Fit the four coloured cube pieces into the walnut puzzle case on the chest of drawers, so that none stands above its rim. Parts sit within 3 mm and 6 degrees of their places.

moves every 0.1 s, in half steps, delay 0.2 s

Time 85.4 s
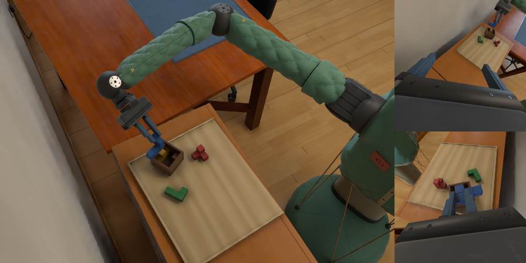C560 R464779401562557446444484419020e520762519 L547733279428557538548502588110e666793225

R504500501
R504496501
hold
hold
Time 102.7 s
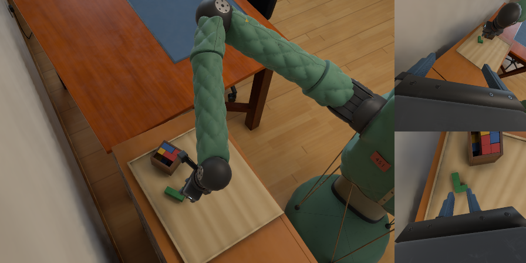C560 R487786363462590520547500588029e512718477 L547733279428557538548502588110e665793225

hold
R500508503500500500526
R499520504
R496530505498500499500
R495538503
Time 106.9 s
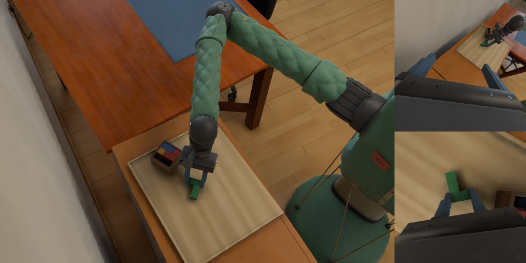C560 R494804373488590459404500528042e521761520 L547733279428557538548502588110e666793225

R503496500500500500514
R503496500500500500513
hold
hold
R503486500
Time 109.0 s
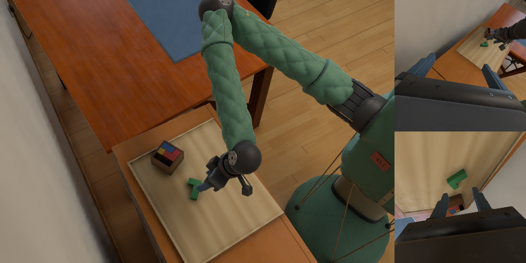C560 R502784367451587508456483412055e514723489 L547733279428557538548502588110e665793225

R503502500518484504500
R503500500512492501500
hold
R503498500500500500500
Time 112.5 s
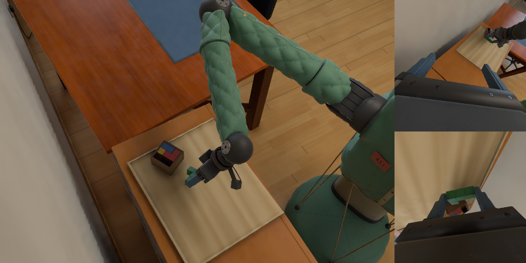C560 R494789373446584493443458429064e515737503 L547733279428557538548502588110e665793225

R482472532434544484500
R483478535435542479500
R483482535437540476500
R481484534435540472500
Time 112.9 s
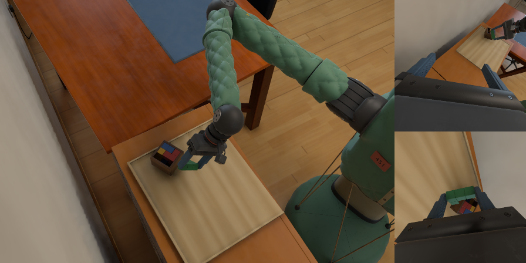C560 R490782380448580469421441480064e523758522 L547733279428557538548502588110e666793225

R484488530437536471500
R487494526441532469500
R490496520448528469500e537566531
R493500515455524473500
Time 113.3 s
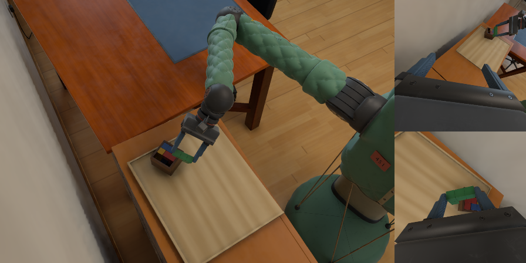C560 R485780387452570447412462530064e532781534 L547733279428557538548502588110e666793225

R497504510468516480500
R501502506480510487500
R502502501489506491500
hold
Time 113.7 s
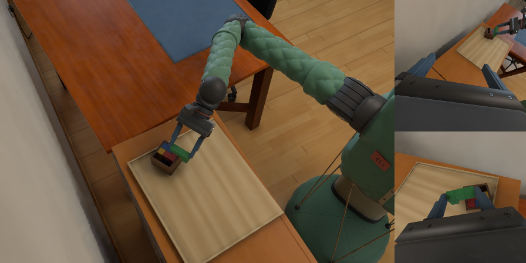C560 R483780391454559434416494553064e540795540 L547733279428557538548502588110e666793225

hold
hold
hold
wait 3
R486496502
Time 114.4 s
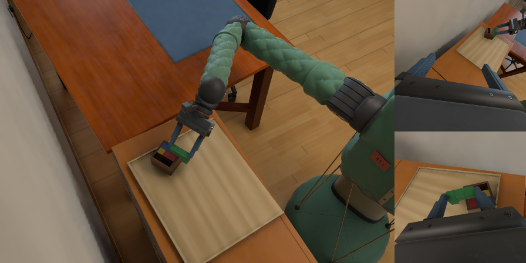C560 R483781391455558432417500556064e541797540 L547733279428557538548502588110e665793225

R469496501
R457498499
R452500500
R458500502499498502500
R468500502
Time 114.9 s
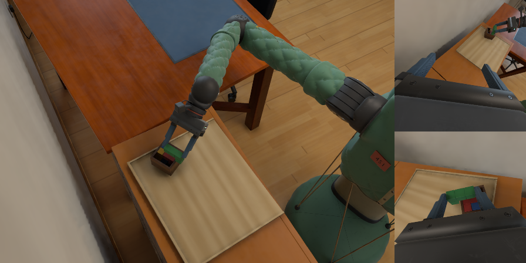C560 R477781391455558432417500555064e539795540 L547733279428557538548502588110e666793225

R482502501
R493502499
R498500499
hold
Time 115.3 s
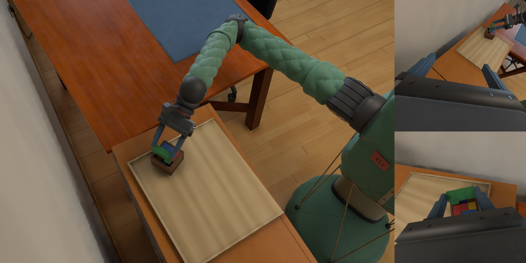C560 R469783391455557431416500555064e538793539 L547733279428557538548502588110e666793225

hold
hold
R504498501
R504500501502500501500
R504504501
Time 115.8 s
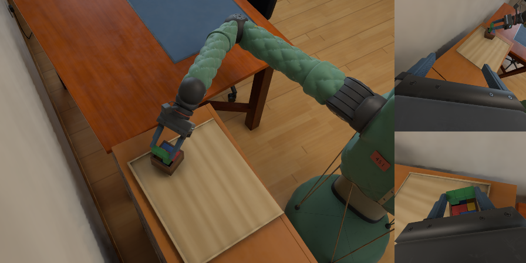C560 R468783391455557431416500555064e538793539 L547733279428557538548502588110e666793225

R503506500
R503506500
R503506500
R504506501
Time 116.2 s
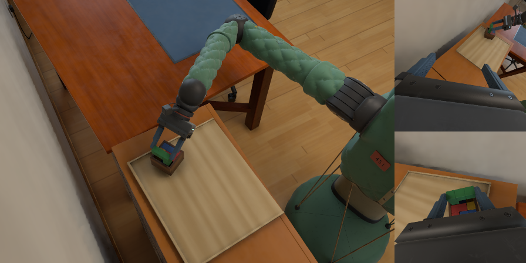C560 R468785391455557432416499555064e539794539 L547733279428557538548502588110e666793225

R506506499
R507504498
R507504498
R507506498
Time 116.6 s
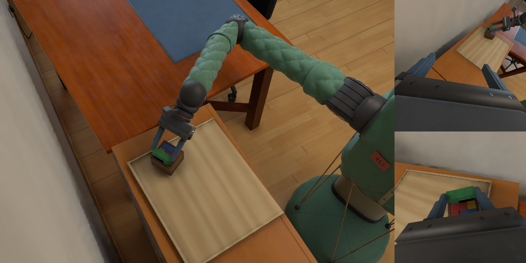C560 R468787391455557432416499555064e539795539 L547733279428557538548502588110e666793225

R506506499
R503506500
R503506500
R503508500
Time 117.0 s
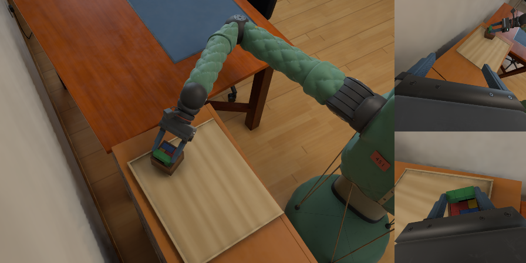C560 R469789391455557432416499555064e539795540 L547733279428557538548502588110e666793225

R503506500
R504502501e497482500
R503500502e495484496
hold
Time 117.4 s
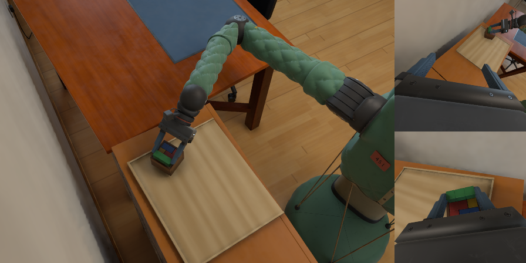C560 R469791391455557432416499555064e540796540 L547733279428557538548502588110e666793225

hold
hold
R503496500500500500540
R503496500500500500540
R504496501500500500540
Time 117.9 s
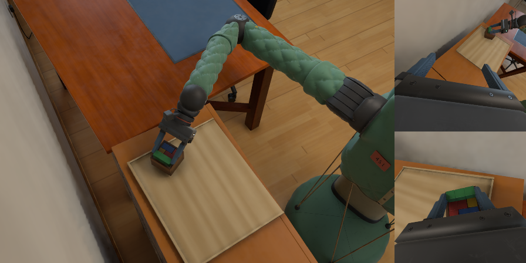C560 R469792391455558432416499555064e540795540 L547733279428557538548502588110e666793225

R504496501500500500522
hold
hold
R503486500500502500500
R503466500501502498500
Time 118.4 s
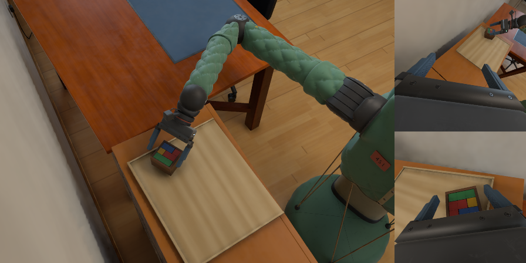C560 R469792391455558432416500555106e540795540 L547733279428557538548502588110e666793225

R510448503505508491500
R519436508510522480500
R533434513517534475500
R544440519521544470500
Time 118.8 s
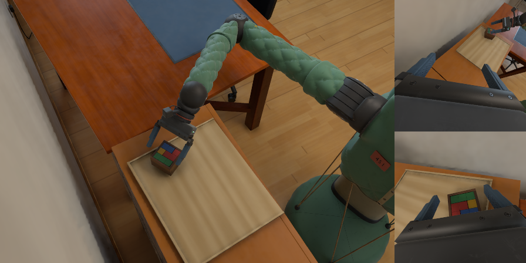C560 R469786391455560434418501557106e538792539 L547733279428557538548502588110e666793225

R550452524521550470500
R550464524521550476500
R544478522519546482500
R535488517517542485500
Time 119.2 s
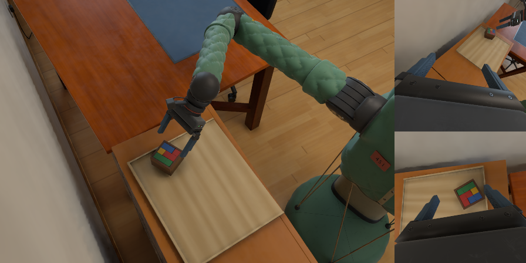C560 R477774395452577458441507580106e531777533 L547733279428557538548502588110e666793225

R524500511513534490500
R515504504509522495500
R509504502507512498500
R506500502503504500500
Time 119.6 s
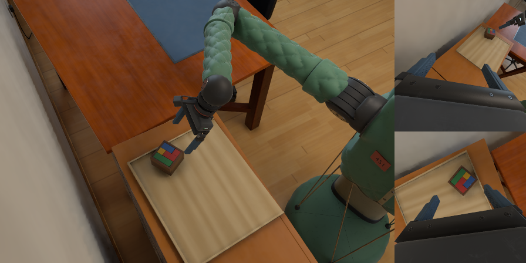C560 R484772399452586482469502595106e526764527 L547733279428557538548502588110e665793225

hold
hold
hold
hold
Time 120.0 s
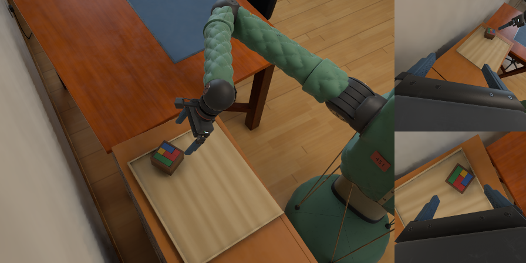C560 R485773399452587487474500596106e526762526 L547733279428557538548502588110e665793225

hold
hold
hold
hold
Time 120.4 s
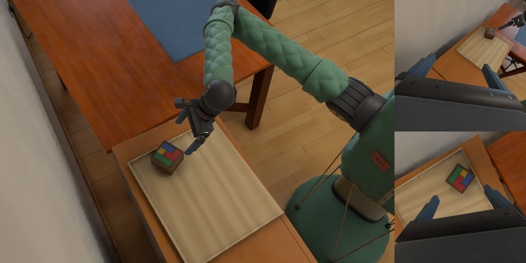C560 R485773399452587487473500596106e526761526 L547733279428557538548502588110e666793225

hold
hold
hold
hold
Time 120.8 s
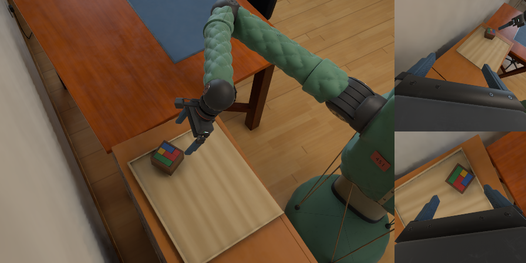C560 R485773399452587487473500596106e526762526 L547733279428557538548502588110e666793225

done
